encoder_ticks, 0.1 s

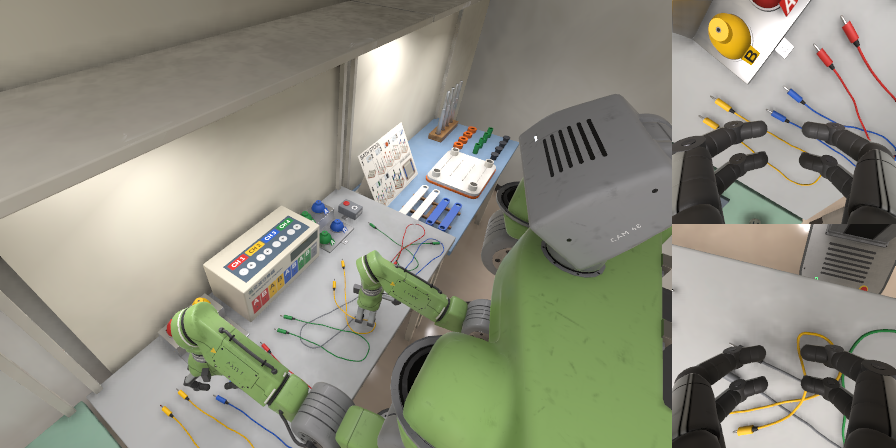R joints -9 -41 57 90 121 136 31, 352 -185 28, 0 -13 -99, -26 96 -12, 33, tips 18 -25 132, 18 24 131, -18 25 130, -18 -26 130. L joints 6 -2 60 51 54 -142 89, 535 253 99, -1 3 -100, -77 -64 -1, 33, tips 18 25 131, 18 -24 130, -18 -24 130, -18 24 130. Torso joints 720. Base. Camera 112 393 977, 41 -61 -68, -82 -58 3
1942,1579,2702,3071,3427,3599,2400,33,18,-25,132,18,24,131,-18,25,130,-18,-26,130,2116,2031,2733,2631,2659,430,3057,33,18,25,131,18,-24,130,-18,-24,130,-18,24,130,720,0,0,2048

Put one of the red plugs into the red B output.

2000,1577,2809,3018,3381,3692,2275,34,18,-25,131,18,24,131,-18,25,130,-18,-25,131,2075,2023,2707,2670,2665,417,2874,33,18,25,131,18,-25,131,-18,-25,131,-18,25,131,720,0,0,2048
